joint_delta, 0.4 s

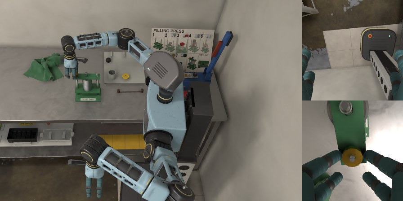R joints 89 57 -88 79 89 -91 -69, 536 -366 188, -1 0 -100, 0 100 0, 29, tips 18 -22 131, 19 23 131, -19 23 131, -19 -23 131. L joints 27 121 2 123 -49 98 -61, 303 342 391, 0 0 -100, -1 -100 0, 112, tips 19 66 131, 19 -66 131, -19 -66 131, -19 66 131. Torso joints 715. Base. Camera 203 808 1450, -7 -63 -78, -99 -1 10

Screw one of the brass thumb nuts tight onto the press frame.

R500498501499500498479492t500502500i500495500m500493500r500507500 L500500501499500500500500 B500500500
